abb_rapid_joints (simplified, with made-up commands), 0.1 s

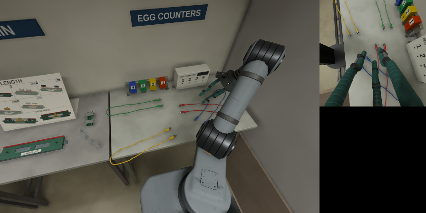R joints 32 18 41 92 7 86 -35, 510 -227 185, 18 57 -80, 79 40 46, 42. Torso joints 831. Base. Camera 14 151 809, 61 -14 -78, -23 -97 0
MoveAbsJ [31.7,18.3,40.5,92.1,7.2,85.6,-34.5], v10, fine, tool0;
g_MoveTo 41.8;
Set_torso [830.7];
Set_base [0.0,0.0,0.0];

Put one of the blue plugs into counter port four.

MoveAbsJ [33.5,15.3,44.5,88.0,5.1,88.0,-42.7], v200, fine, tool0;
